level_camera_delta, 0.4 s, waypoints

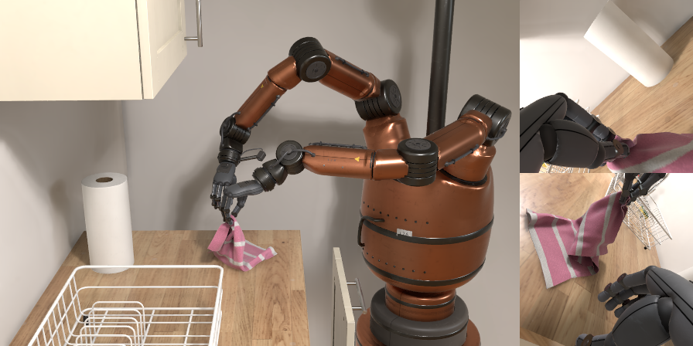R -101 700 1747, -1 100 -7, -31 -7 -95, 40, tips 13 13 105, 18 66 105, 3 66 105, -10 66 102. L -87 649 1527, -31 94 -11, 90 33 29, 0, tips 15 -32 106, 14 -44 106, 5 -38 105, -10 -39 103. Camera 1694, 0 33 94, 100 1 0

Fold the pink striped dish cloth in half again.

R500500500t500500500i500500500m500500500r500499500 L497501497500499502500t500474489i502515494m499504497r500500500
